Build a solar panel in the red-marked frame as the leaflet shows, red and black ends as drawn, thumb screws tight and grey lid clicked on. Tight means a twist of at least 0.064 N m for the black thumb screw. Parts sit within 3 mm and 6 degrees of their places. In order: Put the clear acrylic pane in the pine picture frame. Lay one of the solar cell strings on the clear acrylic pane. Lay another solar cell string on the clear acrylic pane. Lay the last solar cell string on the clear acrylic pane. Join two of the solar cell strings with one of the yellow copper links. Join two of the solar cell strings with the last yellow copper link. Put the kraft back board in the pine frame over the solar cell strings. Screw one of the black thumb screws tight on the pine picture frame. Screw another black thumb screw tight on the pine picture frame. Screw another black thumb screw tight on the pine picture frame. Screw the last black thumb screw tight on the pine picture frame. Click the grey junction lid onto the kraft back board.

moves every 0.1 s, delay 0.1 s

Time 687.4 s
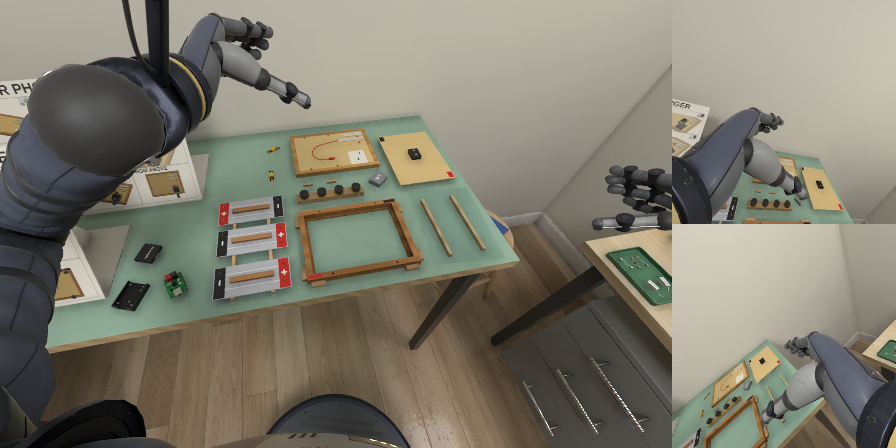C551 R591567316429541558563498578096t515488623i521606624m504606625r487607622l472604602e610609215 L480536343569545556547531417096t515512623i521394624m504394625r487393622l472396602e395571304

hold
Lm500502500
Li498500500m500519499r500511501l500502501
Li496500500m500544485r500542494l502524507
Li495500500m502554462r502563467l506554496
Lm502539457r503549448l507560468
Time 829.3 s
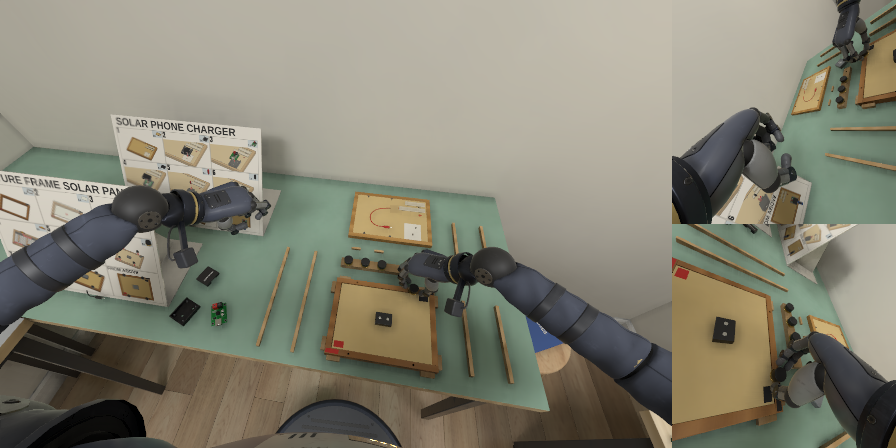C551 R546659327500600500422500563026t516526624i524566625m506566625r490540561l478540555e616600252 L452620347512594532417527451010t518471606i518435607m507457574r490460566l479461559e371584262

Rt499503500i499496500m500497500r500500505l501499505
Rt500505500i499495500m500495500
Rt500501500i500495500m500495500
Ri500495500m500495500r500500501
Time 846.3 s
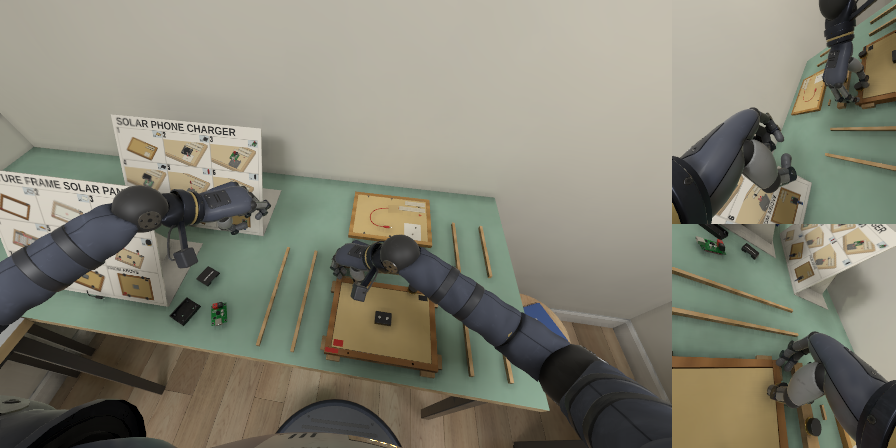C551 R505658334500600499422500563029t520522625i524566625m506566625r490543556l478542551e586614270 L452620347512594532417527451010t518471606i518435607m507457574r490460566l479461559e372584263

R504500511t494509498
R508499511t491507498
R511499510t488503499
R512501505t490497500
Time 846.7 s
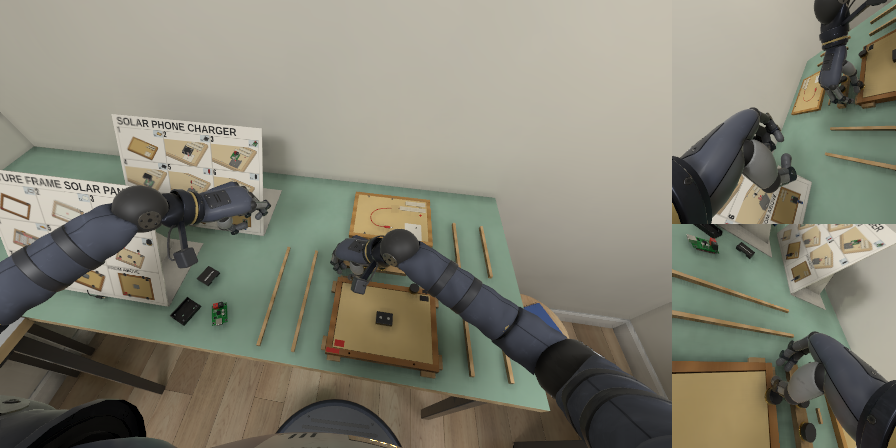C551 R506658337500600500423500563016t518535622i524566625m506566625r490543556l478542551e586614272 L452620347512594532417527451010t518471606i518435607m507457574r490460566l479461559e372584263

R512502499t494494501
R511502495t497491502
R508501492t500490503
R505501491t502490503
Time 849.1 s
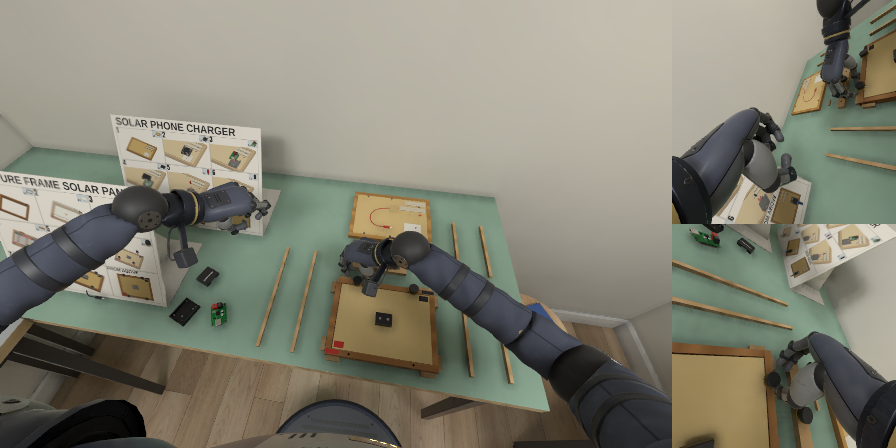C551 R510658335500600500422500563027t508524624i524566625m506566625r490543556l478542551e589613269 L452620346512594532417527451010t518471606i518435607m507457574r490460566l479461559e371584262

R494500492t506499501
R492500495t505502500
R491500498t504504500
R491500501t503506500
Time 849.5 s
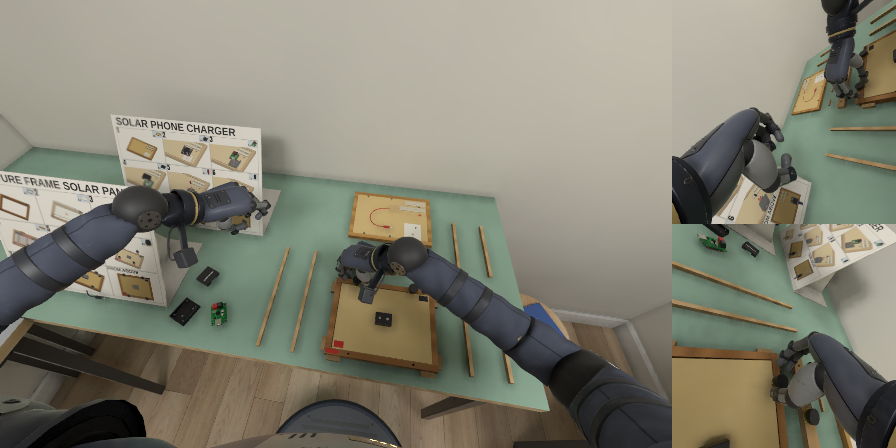C551 R508658332500600500422500563032t514519625i524566625m506566625r490543556l478542551e589614268 L452620347512594532417527451010t518471606i518435607m507457574r490460566l479461559e371584262

R492500504t502507499
R494499507t500508499
R497499510t499509499
R500500511t497509499
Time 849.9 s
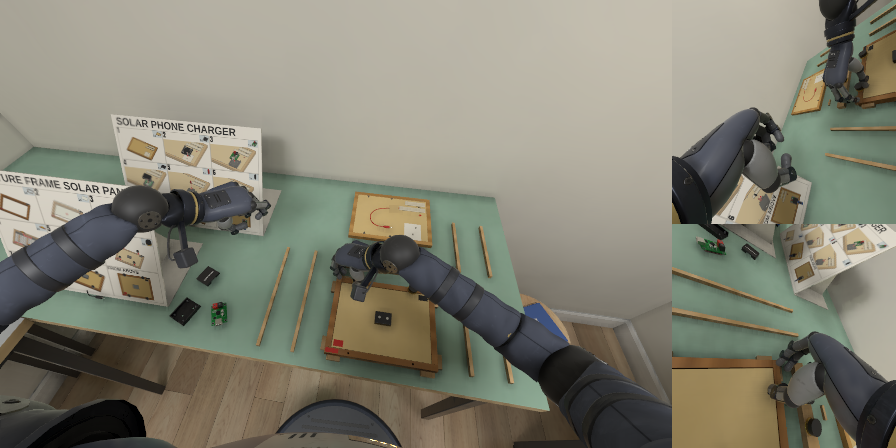C551 R505658334500600499422501563030t519521625i524566625m506566625r490543556l478542551e586615270 L452620347512594532417527451010t518471606i518435607m507457574r490460566l479461559e372584263

R503500512t494511498
R506499512t491513497
R509499511t490514497
R511500511t488514497
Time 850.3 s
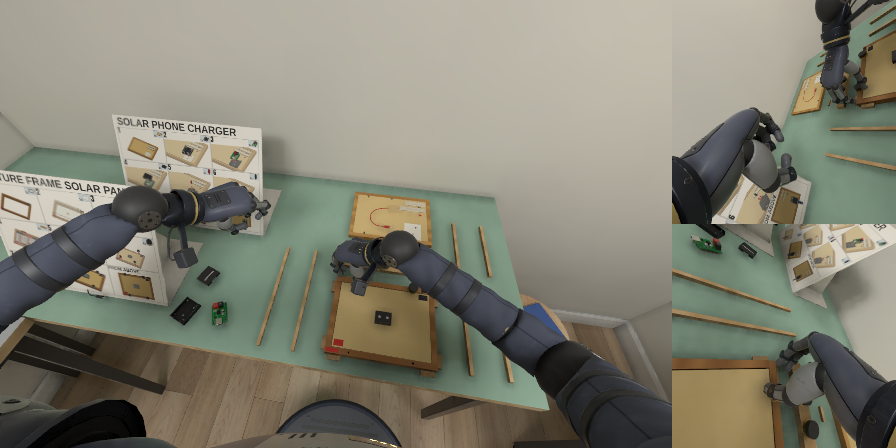C551 R505659336500600499423501563030t526520625i524566625m506566625r490543556l478542551e586614272 L452619347512594532417527451010t518471606i518435607m507457574r490460566l479461559e372584263

R513499509t486514497
R514499506t483514497
R514500503t480511497
R512500501t478507498
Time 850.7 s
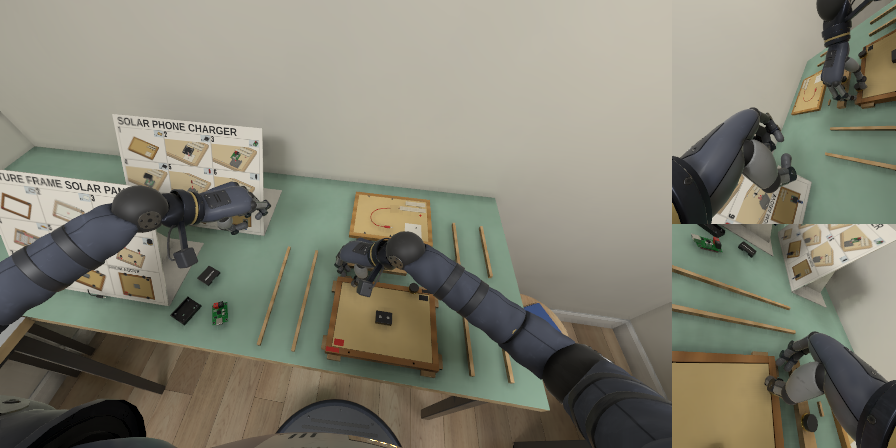C551 R508658335499600499423500563020t529530623i524566625m506566625r490543556l478542551e588614270 L452620347512594532417527451010t518471606i518435607m507457574r490460566l479461559e372584263

R509500500t476504498
R508500500t475501498
R510500501t474499498
R512500502t475496498
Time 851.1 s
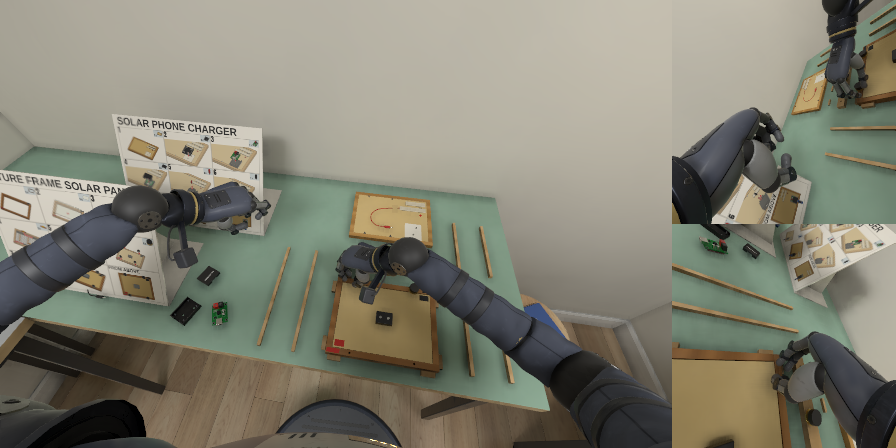C551 R509659332499600499422500563014t520537622i524566625m506566625r490543556l478542551e590614268 L452620347512594532417527451010t518471606i518435607m507457574r490460566l479461559e372584263

R513500504t476493498
Rt477491498
Rt486498498
Rt510497503i500501500r500498502l500499502
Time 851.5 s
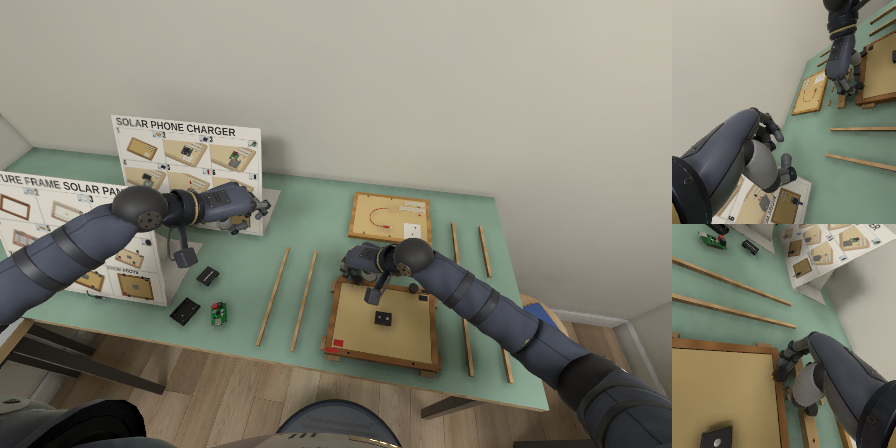C551 R511659332500600500423500563023t495528621i524566625m506566625r490543556l478542551e591613266 L451620346512594532417527451010t518471606i518435607m507457574r490460566l479461559e371584262

R499499499t517499503m500501500r500497504l501498503
Rt517500502r500498506l501498505
R500499498l500499504
R500499498
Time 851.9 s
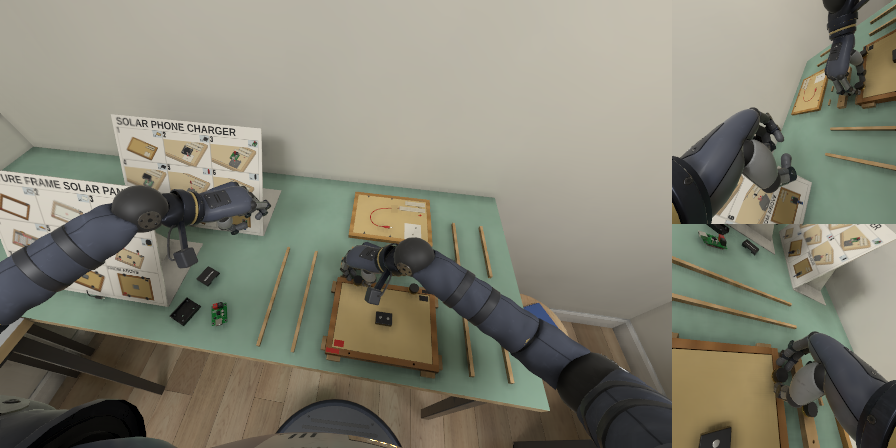C551 R511658332500600500422500563025t513527624i524567625m506566625r490540561l479539555e592613267 L452620347512594532417527451010t518471606i518435607m507457574r490460566l479461559e372584263

Rr500500502l500500502
R500500500r500500502
Rm501500501r500500502l501500502
Rr500500502
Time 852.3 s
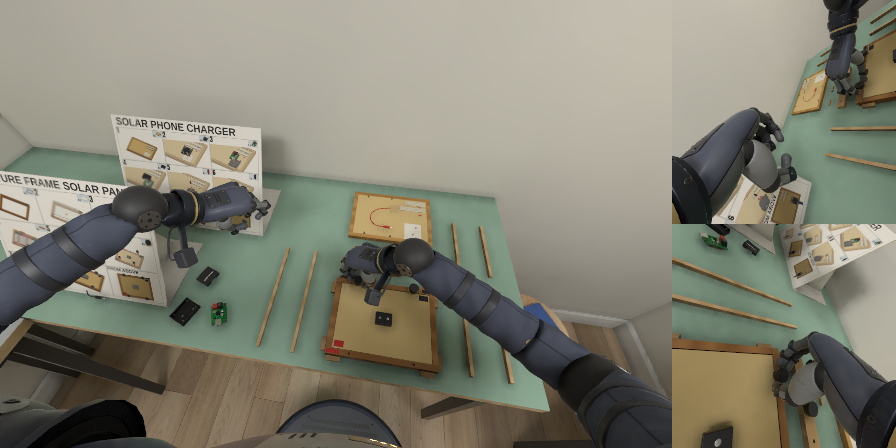C551 R511658331500600500422500563025t514527624i524567625m506567625r490540564l478539558e592614266 L452620346512594532417527451010t518471606i518435607m507457574r490460566l479461559e372584262

Rt501504500i500495500m500496500r500500502
Rm500494500l500500501
Ri500494500
Rt500498501i500494500m500500499
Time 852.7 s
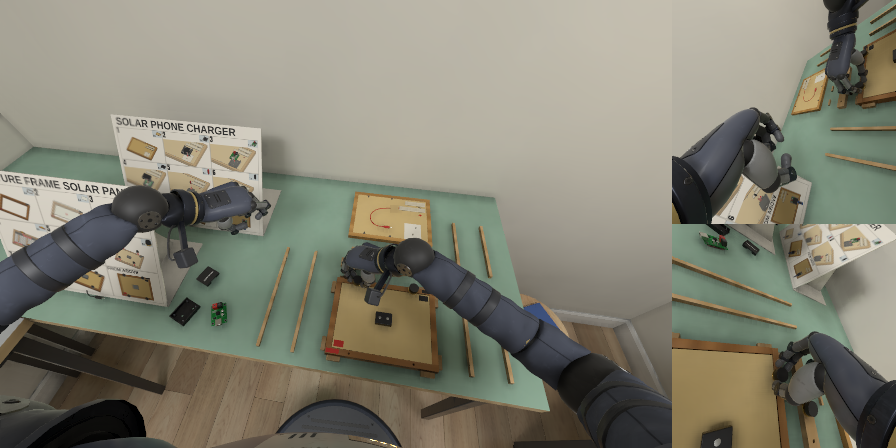C551 R511658332500600500422500563019t515529624i524563626m506564626r490540566l479539559e591613266 L452620346512594532417527451010t518471606i518435607m507457574r490460566l479461559e371584262

Rt500498500i500494500m500501499
Rt500502499i499499499m500497499
Rt501508498i499497498m500494499r500500499l500500499
Rt501510498i499496498m500494498r500500497l501500497
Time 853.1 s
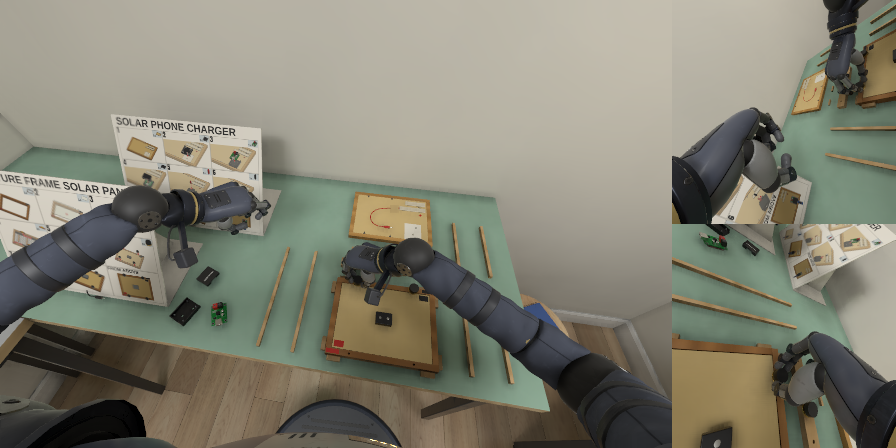C551 R511658332500600500422500563018t515528624i524560626m507563625r490540566l479539560e592613266 L452620346512594532417527451010t518471606i518435607m507457574r490460566l479461559e372584262

Rt501510498i499495499m499494498
Rr500500497l501501497
Ri499495498r500500497
Rm500494498r500500497l500500498
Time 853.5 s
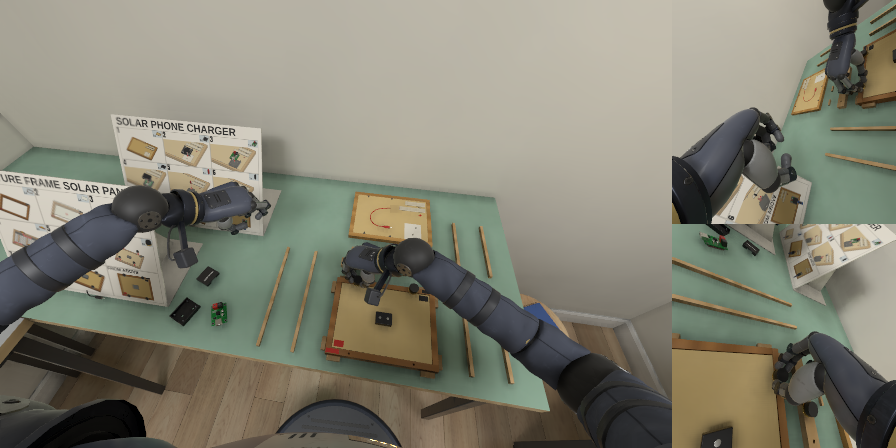C551 R511658332500600500422500563016t515530624i524559626m506563625r490540562l479540556e592614266 L452620347512594532417527451010t518471606i518435607m507457574r490460566l479461559e372584262

Rt500509498r500500497l500500498
hold
Rr500501497l500501498
hold
hold
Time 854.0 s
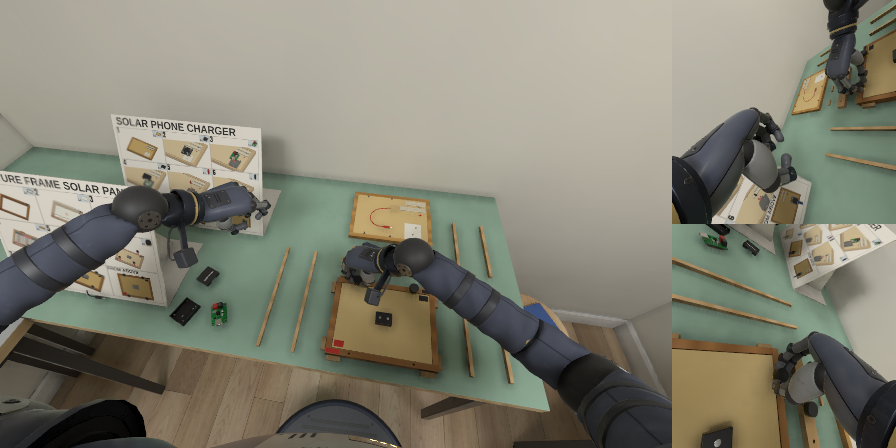C551 R511658332500600500422500563016t515530624i524559625m506563625r490541557l479541552e592614266 L452620346512594532417527451010t518471606i518435607m507457574r490460566l479461559e372584262

Rr500501498l500501498
hold
hold
Rr499501499
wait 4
R501501501
R502501501
Rt500510497i499496499m500493497r500501500
Rt500511497i499495499m500492497
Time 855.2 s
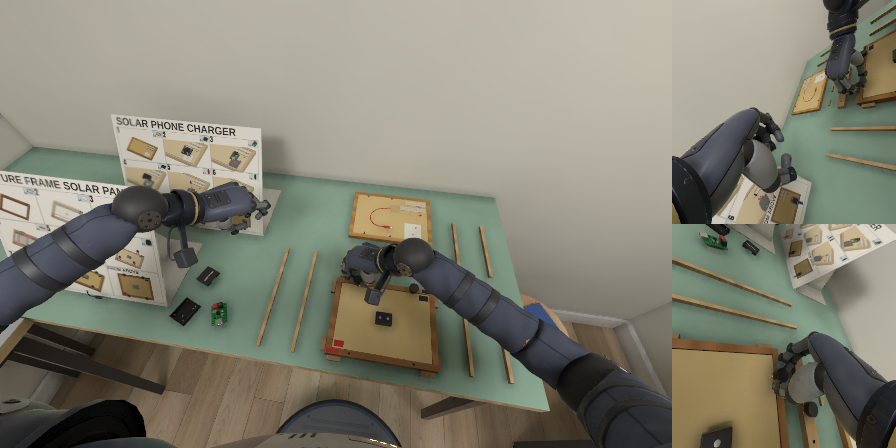C551 R511658332500600500422500563016t515530624i524559625m506563625r490543555l478542551e592613267 L452620347512594532417527451010t518471606i518435607m507457574r490460566l479461559e372584263

Rt500513496i499494498
Rt500516496i498492498m500491497
Rt500506499i500498499m499498499r500499501l500500501
Rt501495500i503504500m498504500r500499502l500499502
Rt500495500i504503500m499504500r500499502
Rt497496500i504500500m502504500r500500502l501499502
Rt494498500i504496500m505503500r500500502
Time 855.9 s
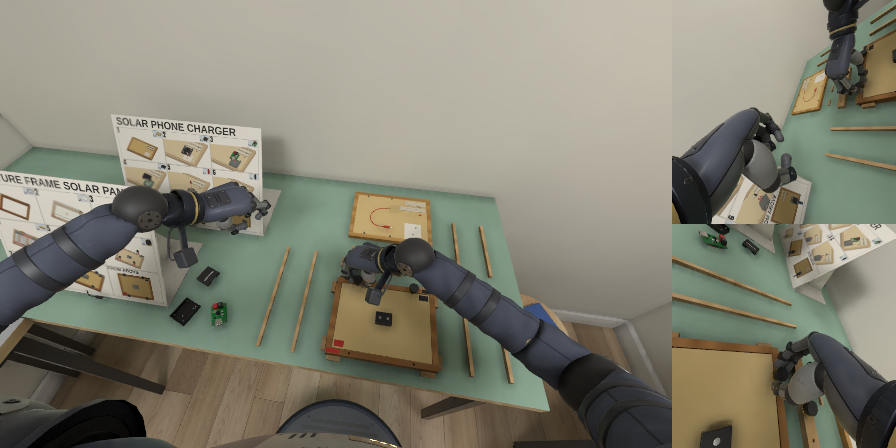C551 R512659332500600500422500563023t515526624i527562625m505566625r490542558l478541553e592613266 L452620346512594532417527451010t518471606i518435607m507457574r490460566l479461559e372584262

Rt493500500i503495500m506502500
Rt495502500i501495500m505500500r500500501l500500501
Rt499508499i498494499m501495499r500500501l500500501
Rt503515497i495492498m498490498
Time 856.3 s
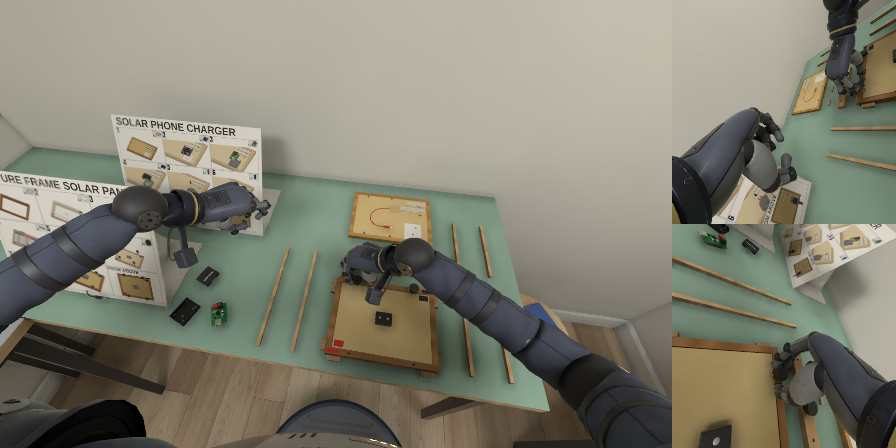C551 R512659332500600500422500563022t508526624i531557626m512568625r490542559l478540554e592613266 L452620347512594532417527451010t518471606i518435607m507457574r490460566l479461559e372584262

Rt505518496i494491497m497488497r500500501
Rt508515497i495495498m497489497l501500501
hold
Rt508515496i495496498m497489496
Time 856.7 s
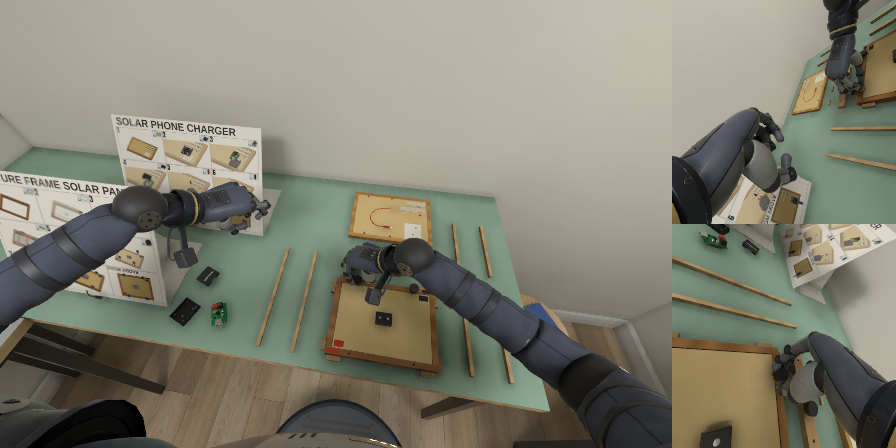C551 R511658332500600500422500563014t510531624i528555625m511564626r490542561l479540555e592613266 L452620347512594532417527451010t518471606i518435607m507457574r490460566l479461559e372584262

Rt508516495m496489496
Ri495495497m495489496r500500501
Rt507517495i494495497m495488496
Rm496488496
